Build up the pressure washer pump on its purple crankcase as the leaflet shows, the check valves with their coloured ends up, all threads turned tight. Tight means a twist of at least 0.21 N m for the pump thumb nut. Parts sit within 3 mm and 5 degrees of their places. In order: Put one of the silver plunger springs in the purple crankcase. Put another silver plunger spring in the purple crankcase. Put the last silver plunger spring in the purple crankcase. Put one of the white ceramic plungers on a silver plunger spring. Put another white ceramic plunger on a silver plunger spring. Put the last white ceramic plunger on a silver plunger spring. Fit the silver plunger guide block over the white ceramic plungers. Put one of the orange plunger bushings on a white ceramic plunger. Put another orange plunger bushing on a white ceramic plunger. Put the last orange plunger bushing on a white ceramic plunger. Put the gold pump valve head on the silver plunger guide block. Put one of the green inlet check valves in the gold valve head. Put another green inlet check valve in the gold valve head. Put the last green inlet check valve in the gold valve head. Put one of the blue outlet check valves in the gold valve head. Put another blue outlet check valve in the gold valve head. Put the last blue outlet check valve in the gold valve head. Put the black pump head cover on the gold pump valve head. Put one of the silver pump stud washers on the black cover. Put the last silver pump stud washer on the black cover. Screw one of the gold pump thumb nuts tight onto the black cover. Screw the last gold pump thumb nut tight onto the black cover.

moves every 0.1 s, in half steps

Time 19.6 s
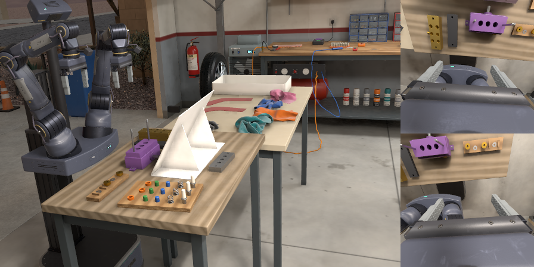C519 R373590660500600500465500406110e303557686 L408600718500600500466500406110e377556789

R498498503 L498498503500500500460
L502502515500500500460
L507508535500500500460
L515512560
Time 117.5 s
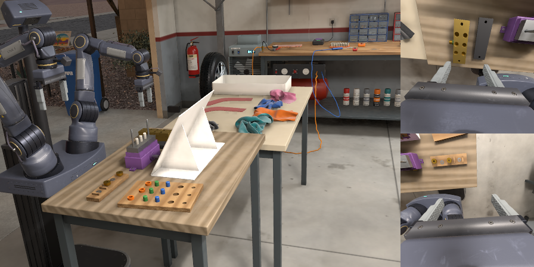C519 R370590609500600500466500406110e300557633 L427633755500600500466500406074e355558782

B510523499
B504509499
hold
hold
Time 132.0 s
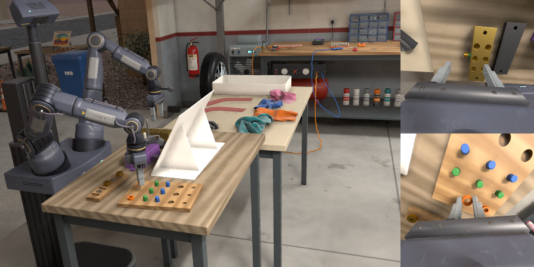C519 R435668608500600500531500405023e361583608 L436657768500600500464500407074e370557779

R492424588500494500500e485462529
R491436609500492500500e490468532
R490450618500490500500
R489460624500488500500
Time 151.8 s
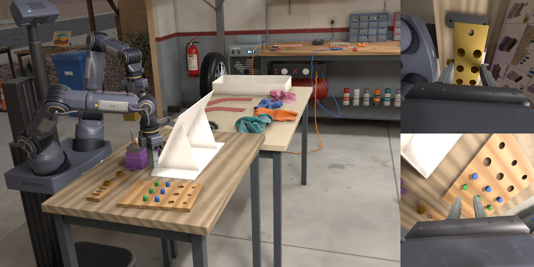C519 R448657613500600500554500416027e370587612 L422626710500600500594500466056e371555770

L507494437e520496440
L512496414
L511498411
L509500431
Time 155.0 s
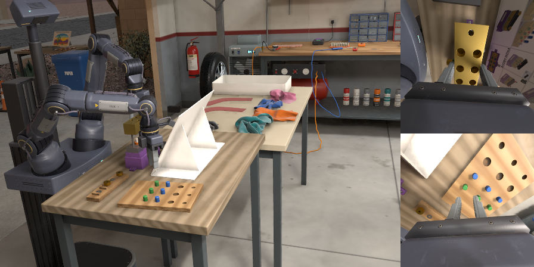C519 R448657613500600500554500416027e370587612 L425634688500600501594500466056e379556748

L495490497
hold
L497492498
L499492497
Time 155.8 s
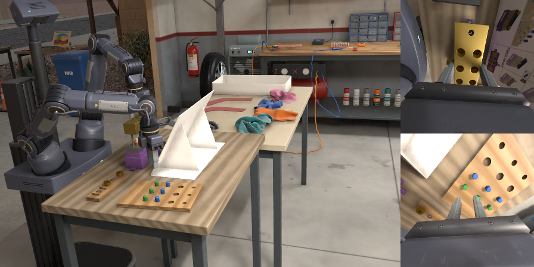C519 R448657613500600500554500416027e370587612 L426633687500600501594500466056e380556748

L496494502
hold
hold
hold
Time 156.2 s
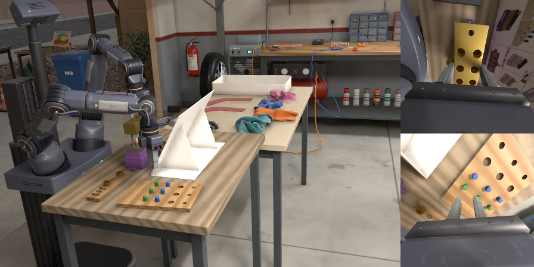C519 R448657613500600500554500416027e370587612 L426633688500600501594500466056e379556748

L497508501
L497522501
L497530501
L500528500
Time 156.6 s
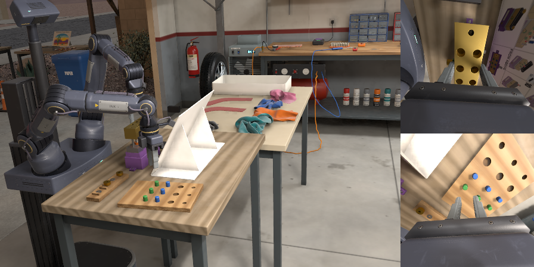C519 R448657613500600500554500416027e370587612 L426640688500600501594500466056e380556747

L497526501
L497520501
L497516501
L497510501
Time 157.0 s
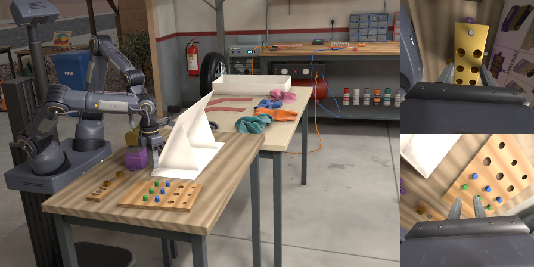C519 R448657613500600500554500416027e370587612 L426646688500600501594500466056e381557745

L497506501
L497504501
hold
L497494501
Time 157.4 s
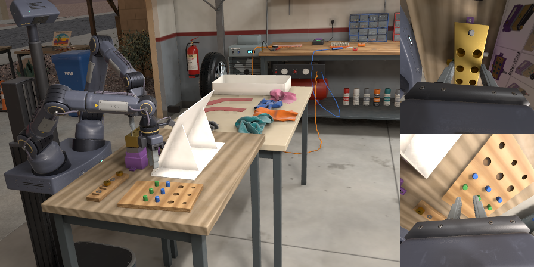C519 R448657613500600500554500416027e370587612 L426647688500600501594500466056e382557744

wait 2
L497496501
L497506501500500500518
L497506501
hold
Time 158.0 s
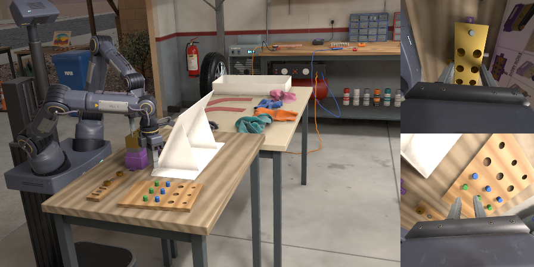C519 R448657613500600500554500416027e370587612 L426649688500600501594500466056e382557744

hold
hold
hold
hold
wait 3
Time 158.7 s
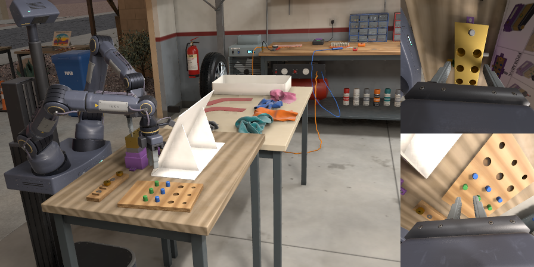C519 R448657613500600500554500416027e370587612 L426649688500600501594500466074e382557744

hold
L499500502
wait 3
R500522507 L499480502
R503546514e510520492 L500462507500502500500
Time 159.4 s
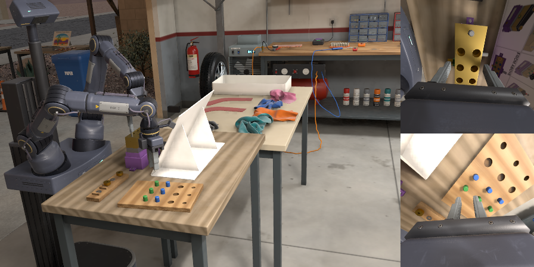C519 R448660614500600500554500416027e371588612 L426646688500600501594500466074e382557744

R502552513 L509460528500510500500
R500542507 L519470553500522500500
R498522503 L530482583500534500500
R499508502 L535492602500546500500
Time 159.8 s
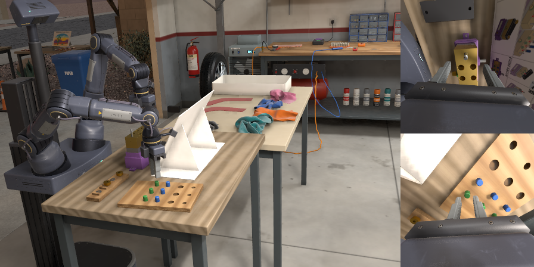C519 R448668615500600500554500416027e372591611 L431641702500600500585500448074e381556754

L535500609500556500500
L531506612500564500500
L525510618500572500500
L522512616501574498500
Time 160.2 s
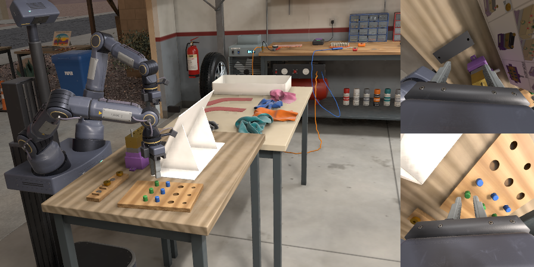C519 R448668616500600500554500416027e372591611 L438642727500600500551500414074e378556768

L517516615501574498500
L513522615502574501500
R498498499 L509526615502570501500
L504530614501566498500
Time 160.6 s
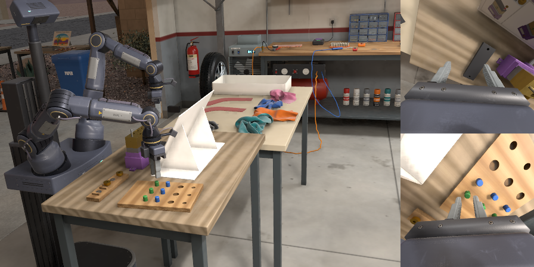C519 R449668615500600500554500416027e372591611 L441648752500600500500500400074e374557776

L500532602501558498500
L497534582501548498500
L498532555501534498500
L498528531502522501500
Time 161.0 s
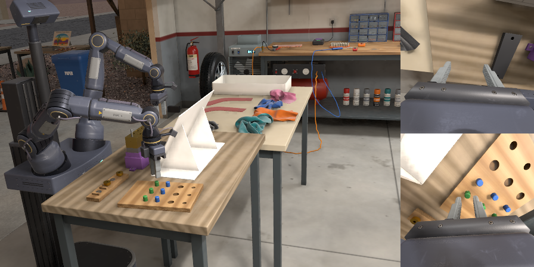C519 R448668615500600500554500416027e372591611 L440655768501600499469500405074e372557778

L497516512502510501500
hold
hold
L498498499
hold
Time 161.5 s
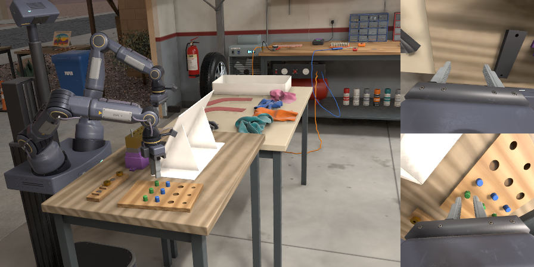C519 R449668615500600500554500416027e372591611 L440657769500600500466500406074e374557778

hold
hold
L498498496
hold
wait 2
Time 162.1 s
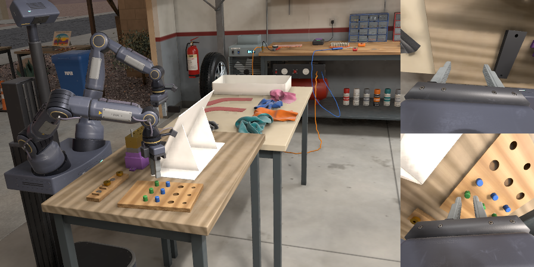C519 R449668615500600500554500416027e372591611 L440657768500600500466500406074e374557778

R498512499
R497524498
R497528498
R498526499
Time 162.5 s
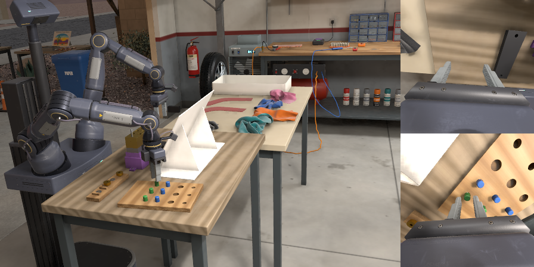C519 R448672615500600500554500416027e373593610 L440657768500600500466500406074e374557778

R498518499
R498512499
hold
hold
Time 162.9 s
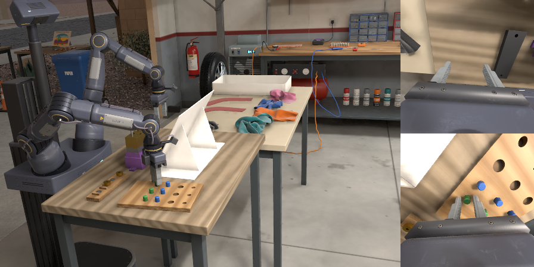C519 R449675615500600500554500416027e374594610 L440657768500600500466500406074e374557778

R497498501501500498473
hold
R498500499
hold
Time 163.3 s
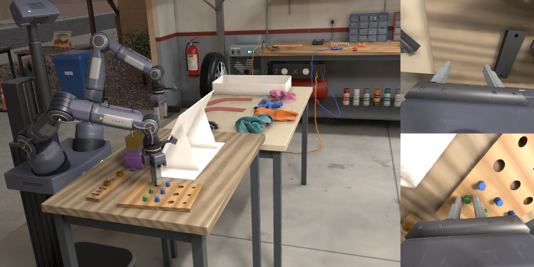C519 R448675615500600500554500416021e373594609 L440657768500600500466500406074e374557778

hold
hold
hold
hold
R497474501
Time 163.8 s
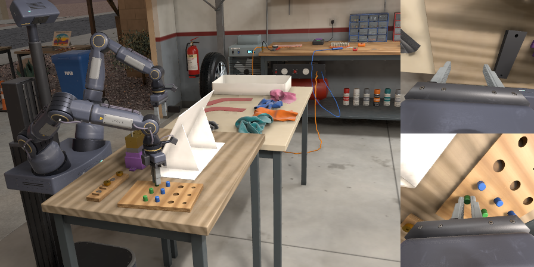C519 R448675615500600500554500416014e374594609 L440657768500600500466500406074e374557778

R495448504
R490422524 L497498501
R486410547
R479412571
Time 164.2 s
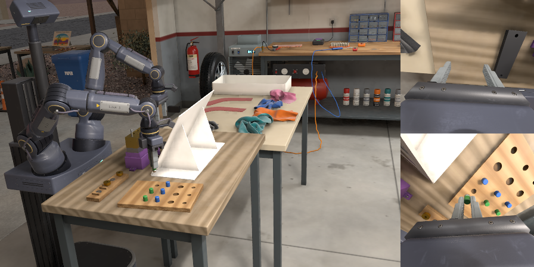C519 R447658622501600500554500416014e370586613 L440657768500600500466500406074e374557778

R472418590
R468432604e483462532
R468444609e489468531
R466452615e493470535
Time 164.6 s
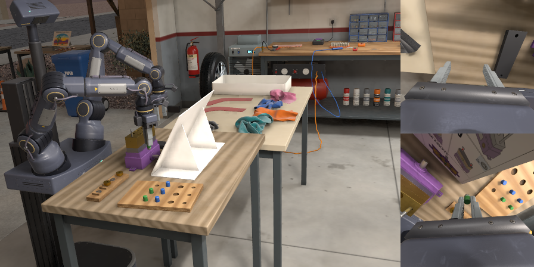C519 R440644645500600500554500416014e366577620 L440657768500600500466500406074e374557778

R464458618
R464466618
R464470616
R463476620
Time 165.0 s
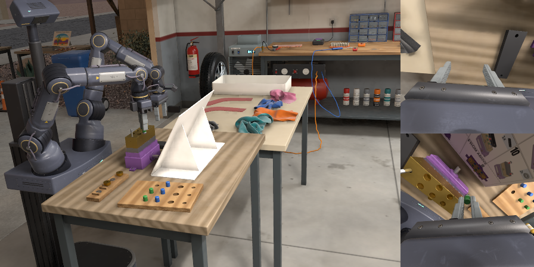C519 R433637671500600500554500416014e365572629 L440657768500600500466500406074e374557778

R463482620
R467494611
R469504598
R478514568
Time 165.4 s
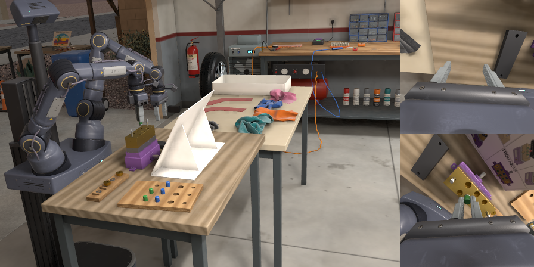C519 R426636694500600500554500416014e369570640 L440657769500600500466500406074e374557778

R486520538e518508513
R494514515
hold
hold
R497498498
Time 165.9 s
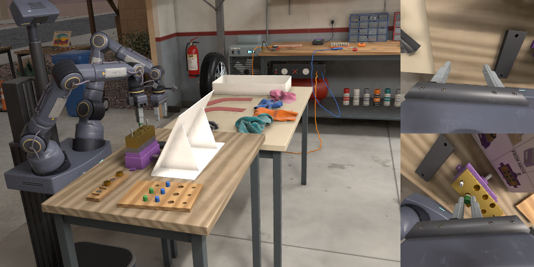C519 R425639698500600500554500416014e371571641 L440657768500600500466500406074e374557778

R497500498
R497504498
R498506496
R498508499
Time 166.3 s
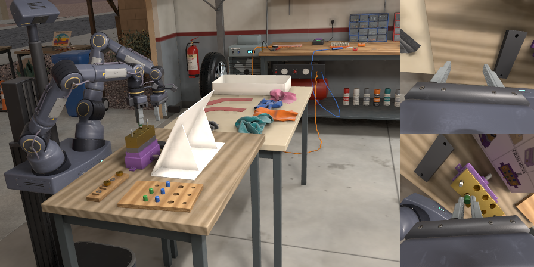C519 R425640697500600500554500416014e371571641 L440657768500600500466500406074e374557778

R498508499
R498508499
R497508498
R497510498
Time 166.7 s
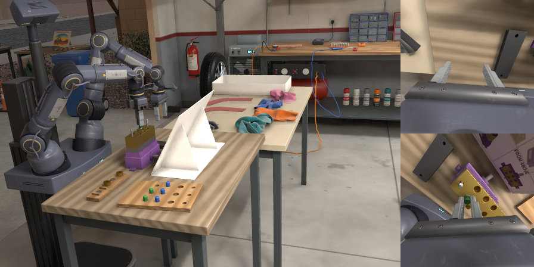C519 R425642697500600500554500416014e371571641 L440657768500600500466500406074e374557778

R498508499
R498508499
R498508499
R497510498500500500513
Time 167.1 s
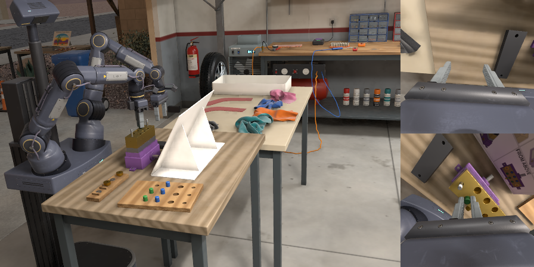C519 R425644697500600500554500416014e372572641 L440657768500600500466500406074e374557778

R497506498
hold
hold
hold
hold
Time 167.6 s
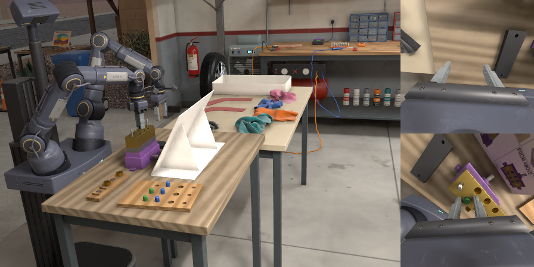C519 R425645697500600500554500416027e372572641 L440657768500600500466500406074e374557778

R498480496
R499460490
R503460467
R511472439
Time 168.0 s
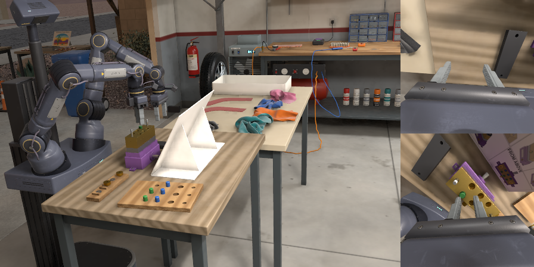C519 R426638693500600500554500416027e370570640 L440657769500600500466500406074e374557778

R517490410
R519504390
R521518380
R521524380
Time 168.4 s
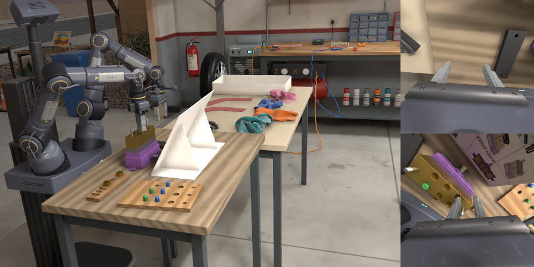C519 R431640669500600500554500416027e365570630 L440657768500600500466500406074e374557778

R521530380e489518452
R521534380e494522452
R521538382e495524457
R520538384e499526462
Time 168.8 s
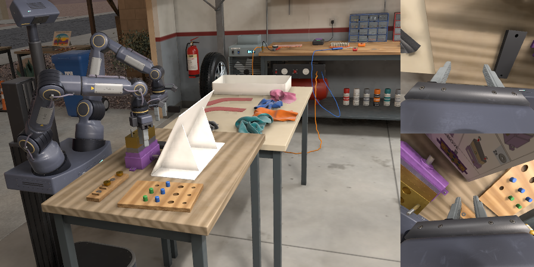C519 R436648643500600501554500416027e363575620 L440657768500600500466500406074e374557778

R521540387e504530463
R521542387
R520546384
R518546387
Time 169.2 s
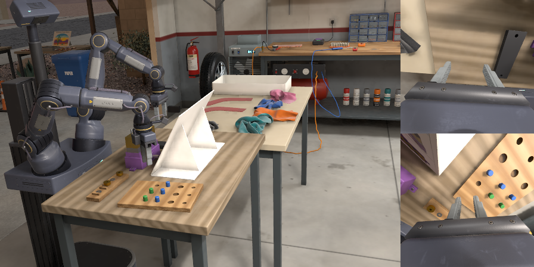C519 R441658619500600501554501416027e364582612 L440657768500600500466500406074e374557778

R517544401
R515544413
R510536436
R506526462
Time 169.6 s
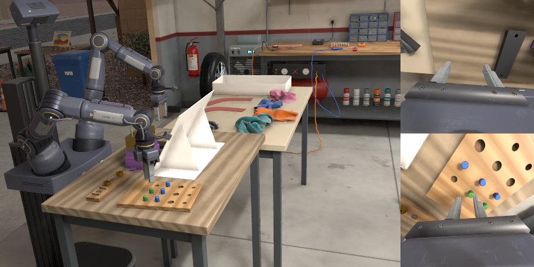C519 R444666602500600501554501416027e368590607 L440657768500600500466500406074e374557778

R502514480
R500504493
hold
hold
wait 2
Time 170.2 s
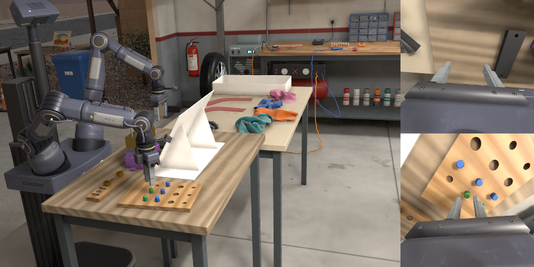C519 R445668601500600500554500416027e368592606 L440657768500600500466500406074e374557778

R497512501
R497524501
R498528499
R498524499
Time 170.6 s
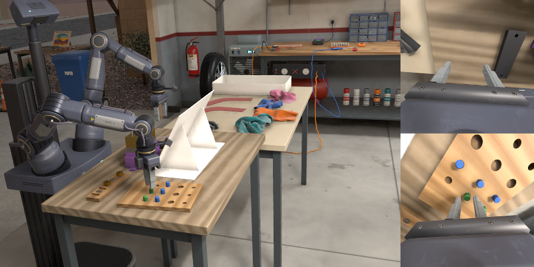C519 R445672601500600500554500416027e369593606 L440657768500600500466500406074e374557778

R497518501
R497512501
R498506499
hold
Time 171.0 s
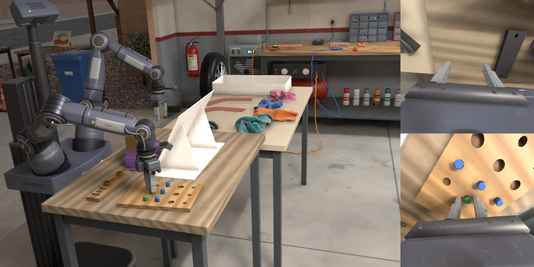C519 R445675601500600500554500416027e370594605 L440657768500600500466500406074e374557778

hold
R497498501500500500473
hold
hold
R498500499
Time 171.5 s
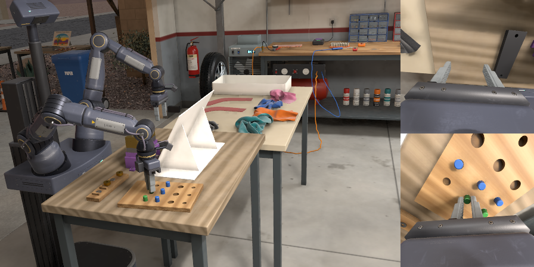C519 R445675601500600500554500416015e370594605 L440657768500600500466500406074e374557778

hold
hold
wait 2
R499480502
R499458506
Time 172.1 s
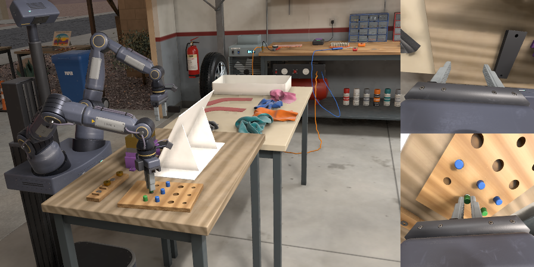C519 R445672601500600500554500416014e369594605 L440657768500600500466500406074e374557778

R497444528e489476510
R494442552e491472515
R492440577
R490438594
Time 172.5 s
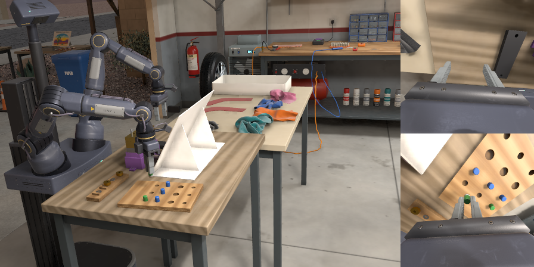C519 R444660614500600500554500416014e367587609 L440657768500600500466500406074e374557778

R486438606
R482442608
R479446609
R476450607
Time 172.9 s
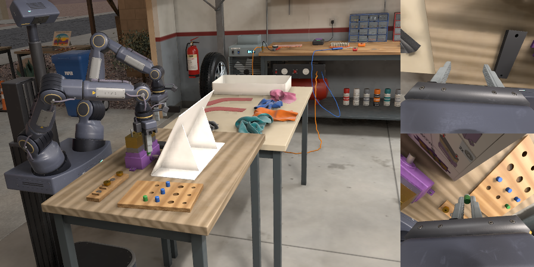C519 R440648638500600500554500416014e365578617 L440657768500600500466500406074e374557778

R472452609
R469456607e497478533
R464458611e497480533
R460462609e499480537
